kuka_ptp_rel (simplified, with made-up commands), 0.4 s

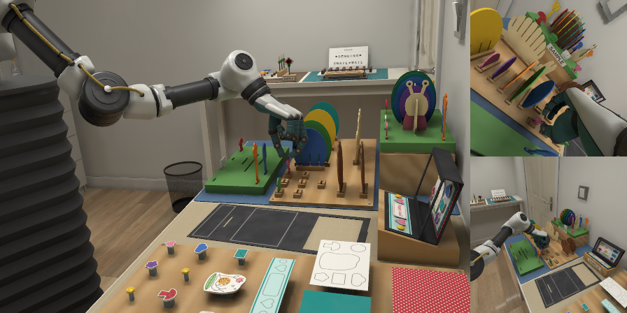R joints 19 32 70 -8 -76 50, 449 -587 63, -16 -13 -98, 49 -87 3, 13, tips 15 33 124, 23 60 126, 6 60 125, -10 41 66, -21 39 59. Torso joints 456. Base. Camera -284 -1228 383, 63 71 -31, 73 -68 -9

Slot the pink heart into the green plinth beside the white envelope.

PTP_REL {A1 0.08, A2 -0.92, A3 -2.71, A4 -1.07, A5 2.58, A6 0.72}
GRIP(12.8)
